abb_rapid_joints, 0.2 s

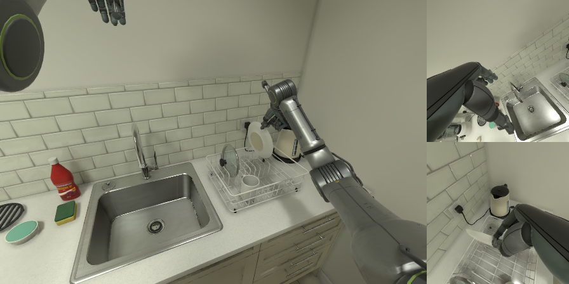R joints 51 47 84 20 -107 92, 786 -558 484, 48 25 -84, 13 -97 -21, 0, tips 18 47 146, 20 60 148, 8 54 75, -12 51 67, -26 50 60. L joints 121 9 36 14 -116 25, 710 -24 894, 0 0 -100, -100 0 0, 114, tips 18 13 147, 25 -124 148, 5 -124 149, -15 -125 145, -33 -123 122. Torso joints 827. Camera 143 -38 842, 81 -33 -49, -37 -93 0
T_ROB_R: MoveAbsJ [50.8,46.9,83.8,20.4,-106.6,92.4], vmax, fine, tool0;
T_ROB_R: g_MoveTo 0.0;
T_ROB_R: Set_thumb [17.7,46.6,146.0];
T_ROB_R: Set_index [20.1,59.8,147.8];
T_ROB_R: Set_middle [7.8,53.6,74.7];
T_ROB_R: Set_ring [-11.9,50.9,66.8];
T_ROB_R: Set_little [-26.0,49.6,60.5];
T_ROB_L: MoveAbsJ [121.2,8.6,35.9,13.8,-116.0,25.4], vmax, fine, tool0;
T_ROB_L: g_MoveTo 114.2;
T_ROB_L: Set_thumb [17.9,12.6,147.0];
T_ROB_L: Set_index [25.1,-124.1,148.4];
T_ROB_L: Set_middle [4.8,-124.5,149.1];
T_ROB_L: Set_ring [-14.9,-125.1,144.7];
T_ROB_L: Set_little [-33.3,-123.0,122.4];
Set_torso [826.7];

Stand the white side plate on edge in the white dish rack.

T_ROB_R: MoveAbsJ [49.9,46.8,84.3,21.2,-107.6,97.8], vmax, fine, tool0;
T_ROB_R: g_MoveTo 0.3;
T_ROB_R: Set_thumb [23.2,72.9,134.0];
T_ROB_R: Set_index [26.4,30.5,131.4];
T_ROB_R: Set_middle [7.7,52.7,75.3];
T_ROB_R: Set_ring [-12.3,50.5,66.9];
T_ROB_R: Set_little [-25.2,48.9,60.5];
T_ROB_L: MoveAbsJ [121.1,8.6,36.1,13.9,-116.2,25.5], vmax, fine, tool0;
